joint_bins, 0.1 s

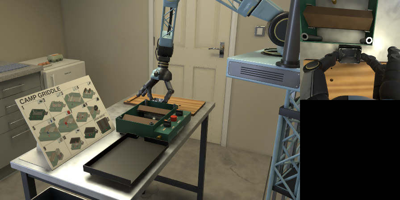R joints -30 55 -26 111 -112 -39 111, 636 164 90, -6 25 -97, 94 35 3, 62, tips 0 -44 176, 30 113 166, 0 42 178, -30 113 166. Torso joints 700. Base. Camera -452 1228 611, 70 -64 -33, -68 -74 -1

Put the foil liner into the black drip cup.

128 128 128 128 128 128 128 80 128 128 128 128 128 128 128 129 128 128 128 128 128 128 128 128
